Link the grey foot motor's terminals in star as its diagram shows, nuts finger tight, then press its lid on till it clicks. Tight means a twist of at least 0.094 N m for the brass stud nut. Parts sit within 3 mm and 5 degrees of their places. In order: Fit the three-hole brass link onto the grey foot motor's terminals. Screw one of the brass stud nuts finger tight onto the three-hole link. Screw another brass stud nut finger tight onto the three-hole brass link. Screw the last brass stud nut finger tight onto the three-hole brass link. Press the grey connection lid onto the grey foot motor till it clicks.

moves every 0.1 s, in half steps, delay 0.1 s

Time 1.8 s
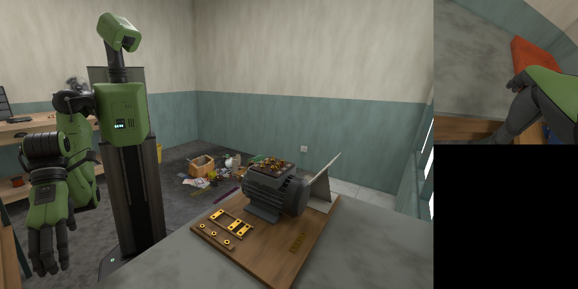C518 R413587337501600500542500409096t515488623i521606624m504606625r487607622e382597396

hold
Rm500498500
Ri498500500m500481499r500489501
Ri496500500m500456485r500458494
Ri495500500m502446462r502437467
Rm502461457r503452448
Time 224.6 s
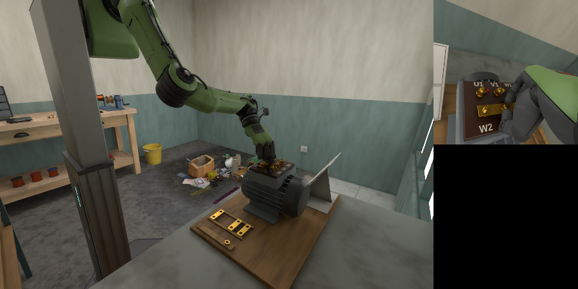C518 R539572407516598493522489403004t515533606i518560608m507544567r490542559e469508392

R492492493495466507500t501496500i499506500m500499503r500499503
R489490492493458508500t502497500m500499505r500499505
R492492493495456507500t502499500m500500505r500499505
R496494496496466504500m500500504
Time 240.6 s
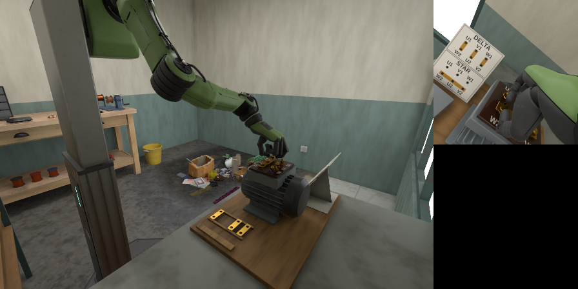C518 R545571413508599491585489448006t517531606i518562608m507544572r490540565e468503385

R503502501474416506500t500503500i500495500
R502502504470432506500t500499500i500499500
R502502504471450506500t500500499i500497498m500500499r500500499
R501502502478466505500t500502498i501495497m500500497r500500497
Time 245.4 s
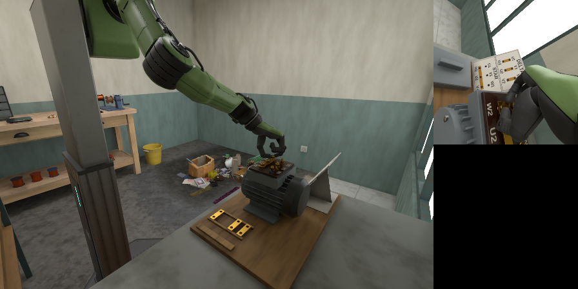C518 R546571413513595472598491515002t518534605i519559607m507543571r490540562e468494375

R499500498514520497500m500500497r500500497
R499500498522536495500m500500497r500500497
R497500499529552494500m500500497r500501497
R497502499529566494500
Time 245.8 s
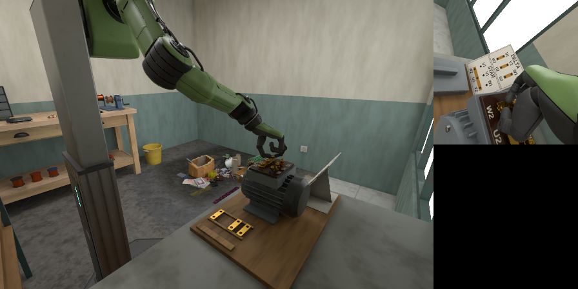C518 R546571413511598481599489497002t517534605i519559608m507544567r490540559e468494375

R498502501526576494500m500500497r500501498
R498500501520584495500
R498498501514588497500
R498498501509590500500m500501499r500501499
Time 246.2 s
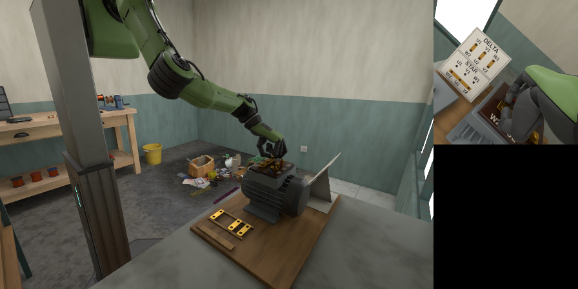C518 R545572414507600494578490438001t517535605i519558608m507544564r490542556e468503385

R498498501506590499500
R498498501504590498500
R499498503501590497500
R499498503499586494500
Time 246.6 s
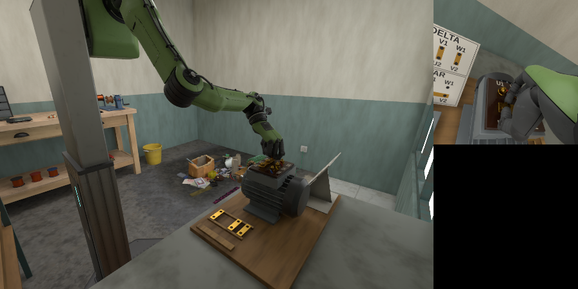C518 R545572414505600494535493406001t517535605i519558607m507544563r490542556e473508397

R499498503498580487500
R499498503497568486500
R499498503495556487500
R499498503496540488500
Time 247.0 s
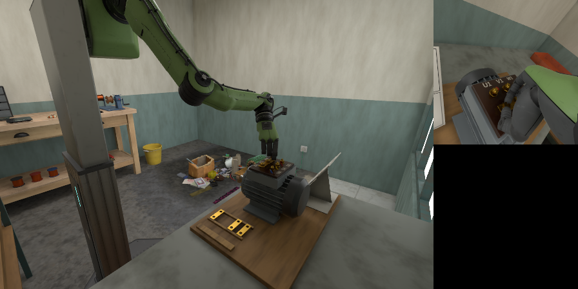C518 R545572414509599489479491403001t517535605i519558608m507545563r490542556e482509414

R498498501497526490500t501503499i500496498
R498498501498514492500t500501500i500498500
Rt500499500i500501500
R500498500501486506500t500498500i500502500
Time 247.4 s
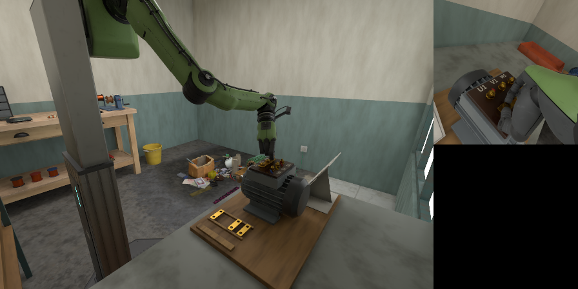C518 R545572414513598487466492406002t517534605i518559608m507545563r490542556e483509416

R499498498503462514500t500496501i500503499
R500498496505432518500t500496500i500503499
R500498496503408519500t500498500
R500496496500390513500i500502500m500500501r500500501
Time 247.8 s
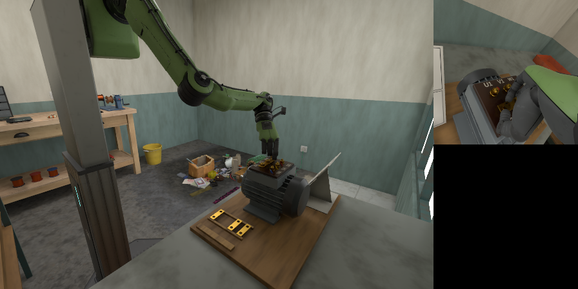C518 R545571414505600493510492401008t517530605i518563607m507545563r490542556e477509406

R501496497497384508500m500499505r500499505
R501498497493382504500i499501500m500500506r500499505
R502500499489384501500t501503501i500496501m500500509r500498509
R501502502484390504500t501504501r500499506
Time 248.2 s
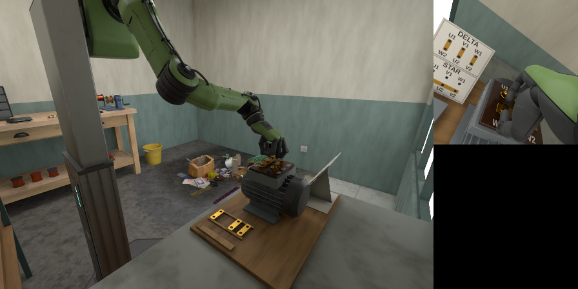C518 R545571413507599492580490440007t517531606i518563608m507544570r490541562e469502384

R501502502479398506500i500495500
R503502501472414507500t500503500i500494499
R503502501470432506500t500498499i500498499
R501502502471452506500t500500498i501496498m500500499r500500499
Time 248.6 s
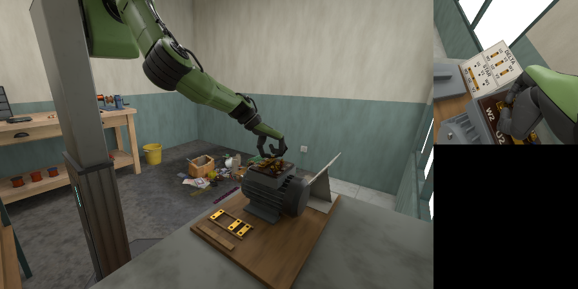C518 R546571413511597479599489500003t517534606i518559608m507544574r490540566e468494375

R499502503478468505500t501503497i501495496m500500497r500500497
Rt501502499i501496498
R498500501500498500500t500502499m500500497r500500497
R498498501508510498500i501496498m500500497r500500497
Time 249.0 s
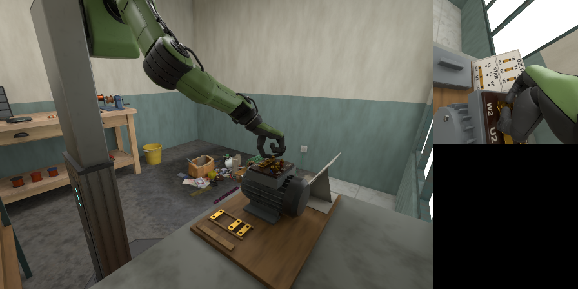C518 R546571413513595472598492515002t518534605i519559608m507544570r490541563e468494375

R499500498516522496500t500503499i501495497m500500497
R499500498522538495500m500500497r500500497
R497500499529552494500t501504499i501493497m500500497
R498500501529566494500m500500497r500501497
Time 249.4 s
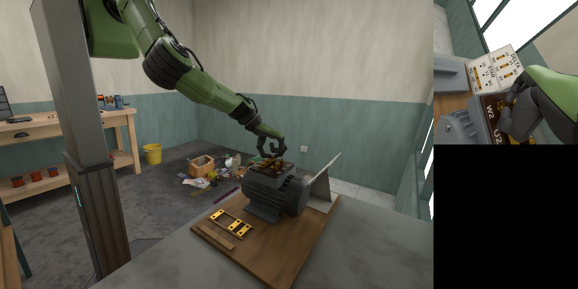C518 R546571413510598483599489491002t517535605i519559607m507544566r490541559e468495376

R498500501526576494500m500500497
R498500501520584495500r500501498
R498498501514588497500
R499498503509588500500m500501499r500501499
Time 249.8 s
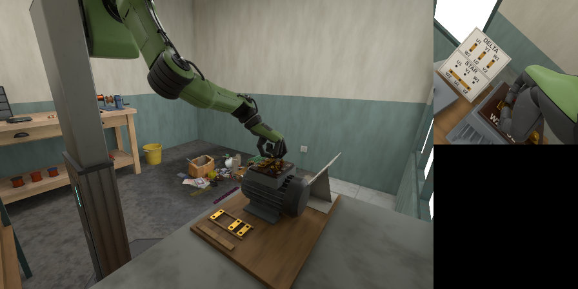C518 R545572414507600494578490438001t518535605i518558607m507544564r490542556e468503385

R499498503504590500500
R498498501504590498500
R499498503503590496500
R499498503501586493500
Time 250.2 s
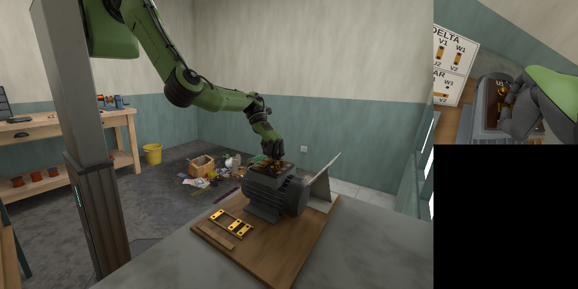C518 R545572414505600494527493404002t518535605i519558607m507545563r490543556e475509402

R499498503499580489500
R499498503497568486500
R499498503495556487500
R499498503496540488500
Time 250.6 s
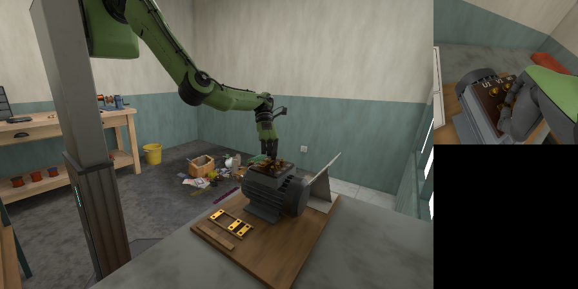C518 R545572414509599489479491403002t517535605i519558607m507545563r490543556e481509413

R501498502497526490500t501503499i501495498
R501498502498514492500t500501499i500498499
R501498502498508496500t500499500i500501500
R500498500499504498500t500498500i500502500
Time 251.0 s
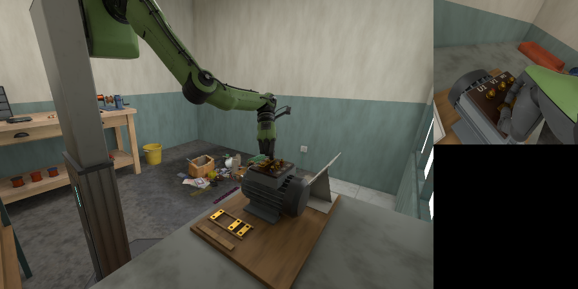C518 R545572414513598487466492406003t517534605i518559608m507545563r490543556e483509416

Rt500496501i500503499
R498500501t500496500i500503499
Rt500498500
Rm500499504r500499504
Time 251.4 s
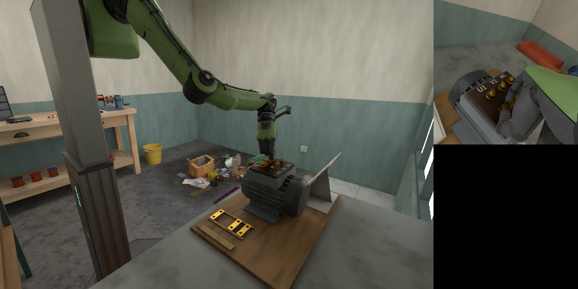C518 R545572414513598486465492407008t517530606i518563607m507545563r490543556e483509416

R500500500i499501501m500499506r500499505
R500500500500490504500t500500501m500500506r500499505
R500498500504472512500m500500506r500499505
R500498496504446516500m500499505r500499505
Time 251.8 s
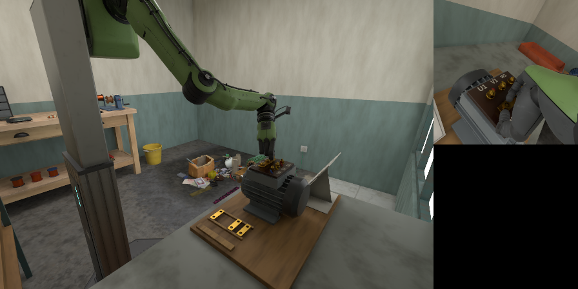C518 R545571415510599488474491404009t517530606i518564608m507544570r490541562e482509414

R500498496504418521500
R499498494502398517500
R500496496498388510500m499500501
R501498497496384505500
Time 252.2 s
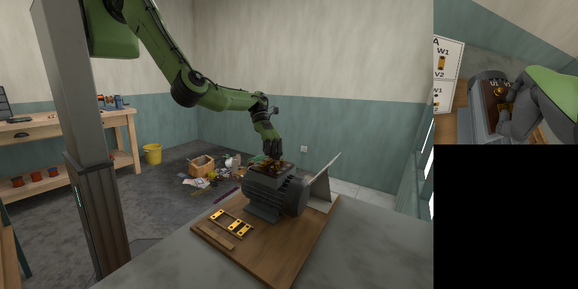C518 R545571414505600493530492405008t517530607i518564608m507543573r490540566e476509403

R500498500492382502500
R501500502486386503500t500505500i501495500
R501502502480392506500
R504504503474408506500i501494500
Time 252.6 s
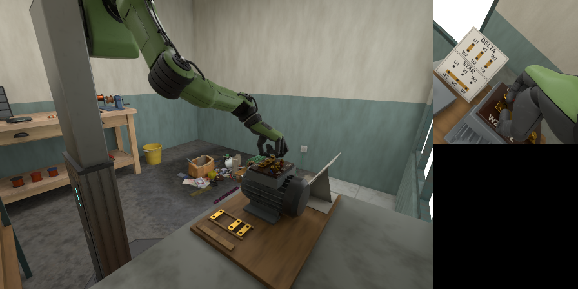C518 R545571413508599489593488466003t517534607i518561608m506543574r490540566e468498379

R503504501472424507500t500498500i500497500
R501502502471442506500t500499499i500497498
R501502502473458505500t501502498i501496497m501500498r500500498
R500500500484476504500t501505497i501494496m501500497r500500497
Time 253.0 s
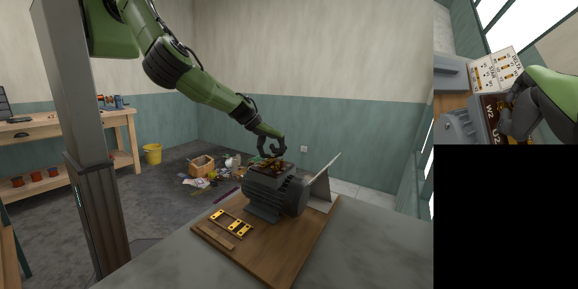C518 R546571413512596474599491512003t518533606i518559608m506543573r490540565e468494375

R498500501494492501500m500500497r500500497
R497498499504506500500t500503499i500495498m500500497r500500497
R498500501513516498500i501495498m500500497r500500497
R497500499519530497500t500503499i501494498m500500497r500500497
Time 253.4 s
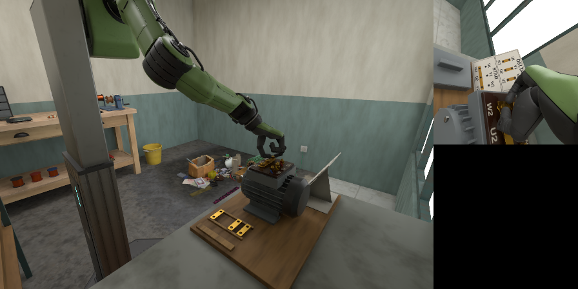C518 R546571413512596474599491513002t518534605i518559608m506543570r490540561e468494375

R497500499525544496500t500504498m500500497r500501497
R497500499529560494500t501504498i501493497m500500497r500501497
R497500499528572493500m500500497
R497500499524582494500r500501498
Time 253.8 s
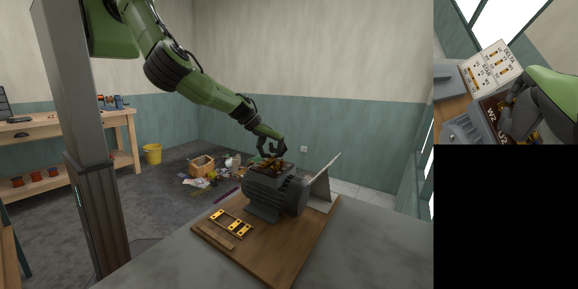C518 R545571413509599489595488472001t518535605i518559608m507543565r490541557e467497378

R498500501518586495500m500501498
R498500501513590498500r500501499
R497498504507590501500
R499498503504590500500
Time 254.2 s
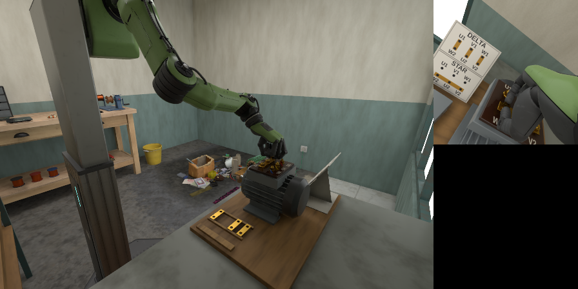C518 R545572414506600494562492422001t518535605i518558608m507544563r490543556e470506391

R499498503504590498500
R498498501501590493500
R499498503499586489500
R499498503498576487500
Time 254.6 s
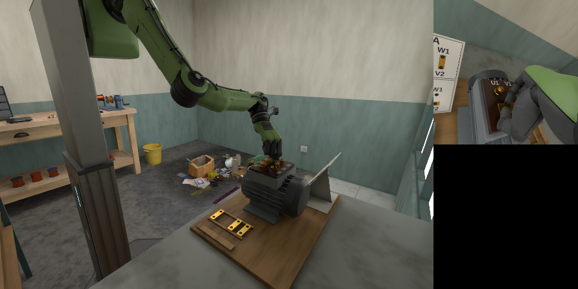C518 R545572414506600493506492400001t518535605i518558607m507544563r490543556e478509407

R499498503495562487500
R499498503495546487500
R499498503496532488500
R499498503498522492500t500502499i500497498
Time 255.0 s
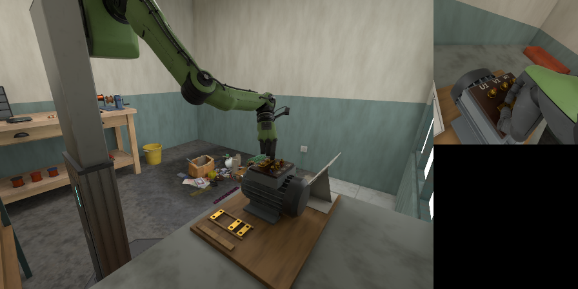C518 R545572414510599488473491404001t518535605i518558608m507544563r490543556e482509414

R499498503497512495500t500500499i500499500
R500498500501496502500t500498500i500501500
R500498500503474510500t500497501i500502500
R499498498504446516500t500496501i500503500
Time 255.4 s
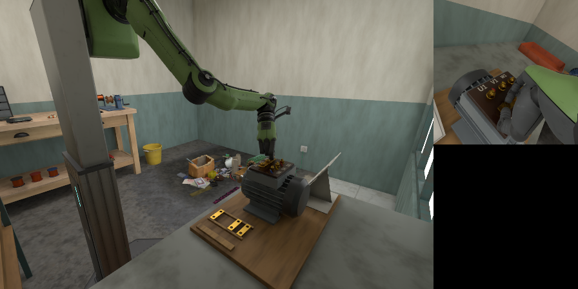C518 R545572414511599487470491405004t518533605i518560608m507544563r490543556e483509416

R498496496504418521500t500498500i500503499
R499496494500398518500
R500498496498388510500m500499504r500499504
R501498497496384504500t500499500m500500506r500498506
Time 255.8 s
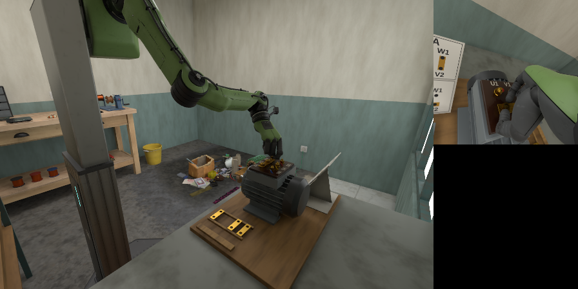C518 R545571414505600494539492408008t518531606i518563607m507544564r490542557e473508398

R502498499492384502500t500499501i500501501m500500506r500498506
R502500499486386503500t500504501i500496501m500500507r500499507
R501502502480392505500
R501504502476406506500t500504500i500495500
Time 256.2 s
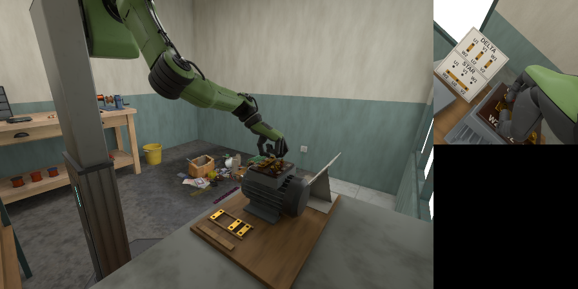C518 R545571413508599489593488466004t518533607i518561608m507543573r490540566e468498379

R501504502472424507500t500503500i501494500
R501502502471444506500t500498499i500498499
R501502502473460505500t500500498i501496497m500500499r500500498
R500502500481476503500t500503497i501494496m500500497r500500497
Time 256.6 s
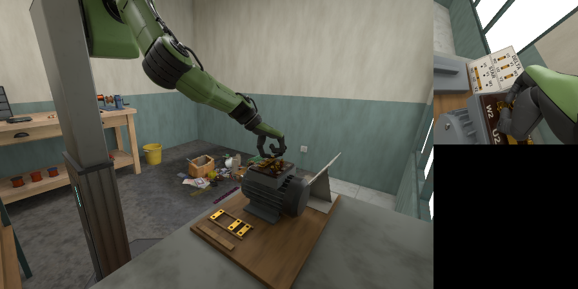C518 R546571413512596474599491511003t518533606i518559608m507543573r490540566e468494375

R500500500494492501500r500500497
R497500499504506500500t501505499i501494498m500500497r500500497
R497500499513516498500m500500497r500500497
R497500499519528497500i501493497m500500497r500500497
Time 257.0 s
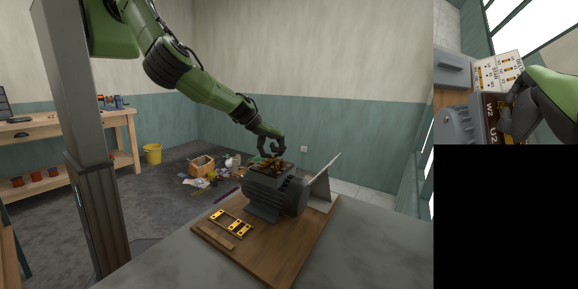C518 R546571413512596475599491511001t518535605i518559608m507543569r490540562e468494375

R499502498525544496500m500500497r500500497
R499502498529560494500m500500497r500501497
R497502499529572494500m500500497r500501497
R498502501524582494500m500500497
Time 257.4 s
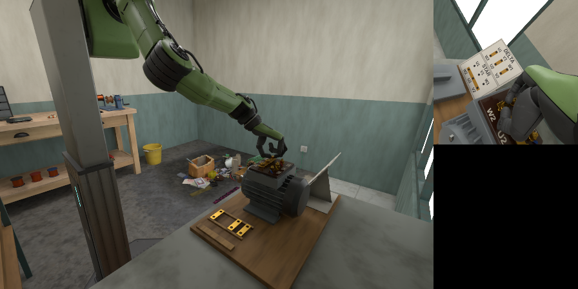C518 R546571413509599487597488479001t518535606i518559608m507543566r490541558e468496377

R498502501516588496500
R498500501511590499500t500504498m500501498r500501499
R499500503509590500500
R499500503506590499500
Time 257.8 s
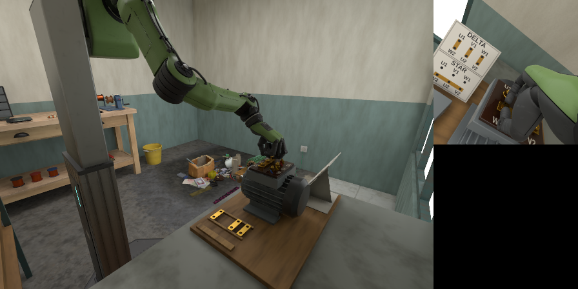C518 R545572414506600494562492422002t517534606i518559608m507544563r490542556e470506391

R499500503504592498500
R499498503502590495500
R499498503499584489500
R499498503498574487500
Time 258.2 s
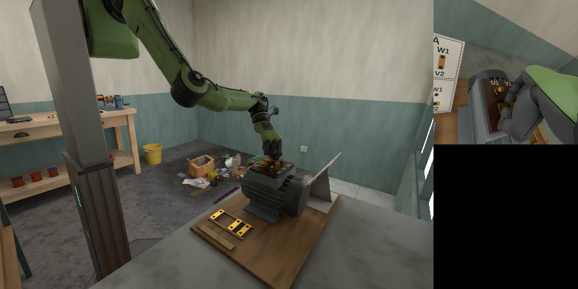C518 R545572414505600493513493401002t517535605i518558608m507544563r490542556e476509404

R499498503495562487500
R499498503495548487500
R499498503496534488500
R499498503498522492500t501502499i501497498
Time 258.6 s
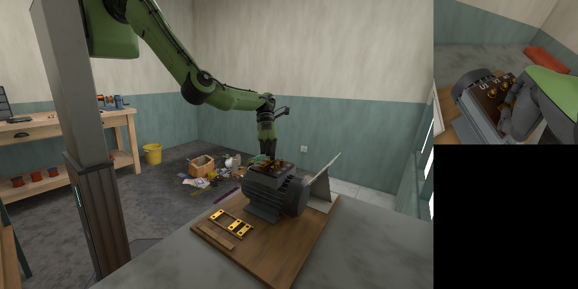C518 R545572414511599488471491405002t517535605i518558608m507544563r490542556e482509415

R498498501497512495500t500500499i500499500
R500498500499506498500t500498500i500501500
Rt500497500i500502500
Rt500496502i500504500
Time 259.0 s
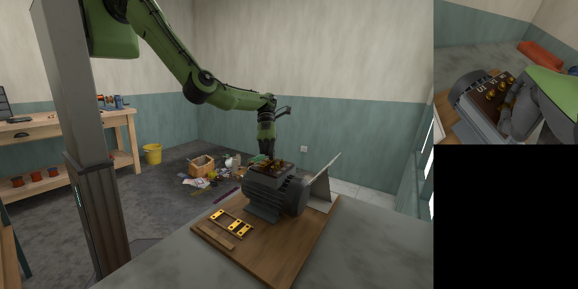C518 R545572414512598486465491407005t517533605i518560608m507544563r490542556e483509416

Rt500497500
Rt500499500i499503500m500499502r500499502
R498498501502490504500m500499506r500499505
R498498501503472510500m500499508r500498506
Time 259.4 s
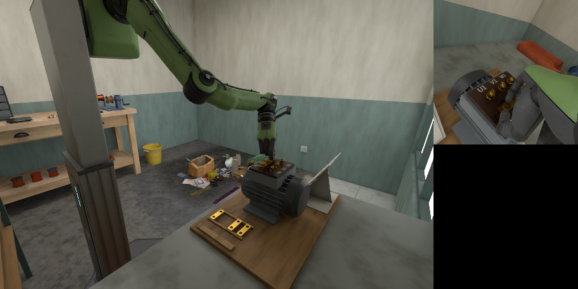C518 R545571414512598487468491406009t517530606i517564608m507543565r490541559e483509416

R498498496504446516500r500499506
R500498496504420521500t500499501m500500505r500499505
R500498496502398517500
R500498496498388510500m499501503
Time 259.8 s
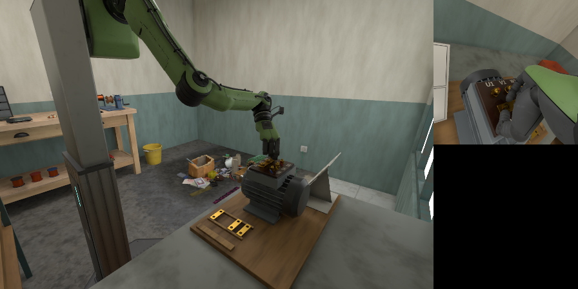C518 R545571414505600492510492401009t517530606i517564608m507543572r490540565e479509408

R501498497494382505500
R502498499492382502500m500500501
R501500502487386502500t501505500i501494500
R501502502480394505500
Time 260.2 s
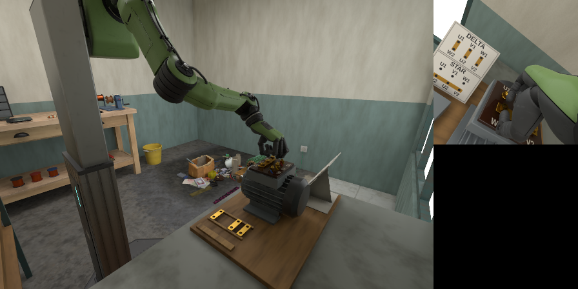C518 R545571413507599492580490441009t517529607i517564608m506543574r490540566e469504387

R501504502474406506500i501494500
R503504501471424508500t500502500i501494500
R501502502471442506500t500498499i500498498
R501502502476460506500t500500498i501496497m500500498r500501498
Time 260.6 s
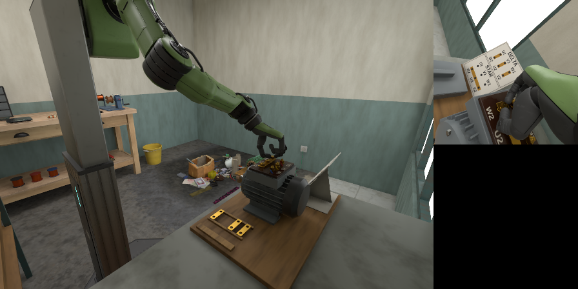C518 R546571413511597479599489500002t518534607i518559609m506543574r490540566e468495376

R500502500484476504500t500504497i501494496m500500497r500500497
R498500501494492501500t500504498m500500497r500500497
R497500499504506500500t500505498i501493497m500500497r500500497
R497500499513518498500m500500497r500500497
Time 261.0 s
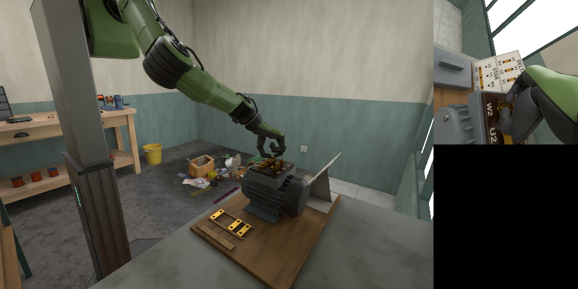C518 R546571413513595472598491516002t518534605i518559608m507543571r490540563e468494375

R499502498519530497500m500500497r500500497
R497502499525544496500m500500497r500500497
R497502499529560494500m500500497r500501497
R497502499529572494500t501503499m500500497
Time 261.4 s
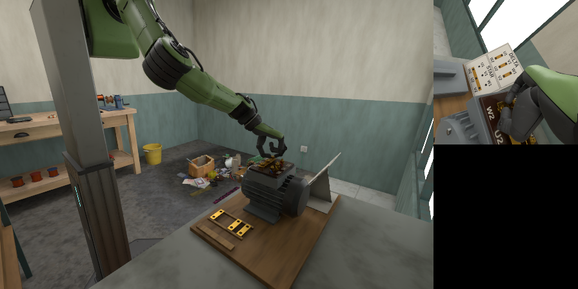C518 R546571413510598485598488486002t517534605i518559608m507543567r490541558e468496376

R498502501524582494500
R498502501518588495500m500501498r500501499
R499502503513590498500
R499502503507592501500
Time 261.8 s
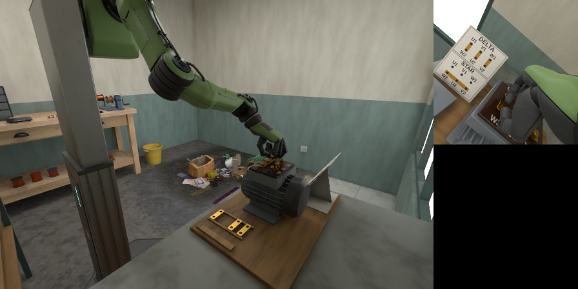C518 R545571413507600494579490439002t518534605i518559608m507544564r490542557e468502383

R499500503504592500500m500501499r499501499
R499500503504592498500
R499500503502590495500
R500500504500586491500
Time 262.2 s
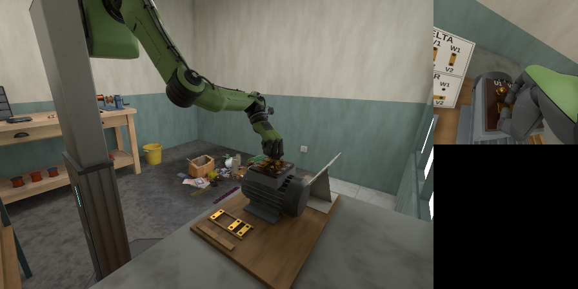C518 R545571414504600493520493402003t518534606i518558608m507545563r489543556e476509404

R500500504498576487500
R500500504496564484500
R500500504497548486500
R501500502496534488500
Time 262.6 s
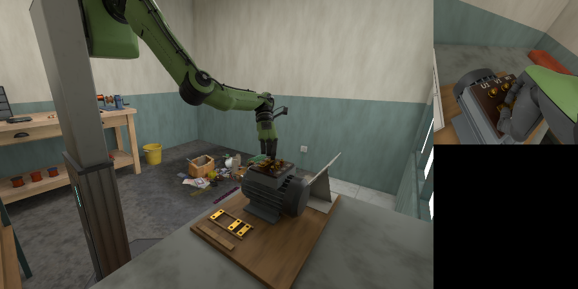C518 R545572414510599489476491403003t518534606i518558608m507545563r489543556e482509414

R501500502498522492500t500502499i500496498
R501500502498512496500t500500499i500499500
R501500502501496502500t500498500i500502500
R500500500503476510500t500497500i500503500
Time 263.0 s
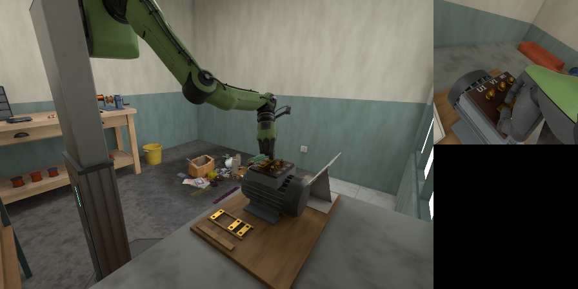C518 R545572414512598487468491406004t517533605i518559608m507545563r489543556e482509415

R499498498504448516500t500496501i500504500
R498496496504420521500t500498500
R500496496502398517500t500499500i499502499m500499505r500498504
R500498496498388510500m500498507r501497506
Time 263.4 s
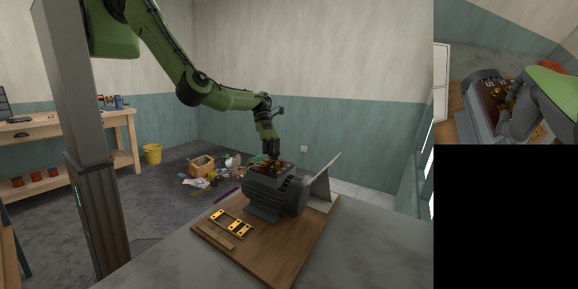C518 R545571414505600493520492402009t517530606i518563608m507545564r489542557e476509403

R501498497494384505500t500500501i500501500m500498508r501498507
R500500500492384502500m500500506r500500506
R501500502487386502500t500505500i500496500m500500504r500500505
R501502502480392505500t500505500i500495500
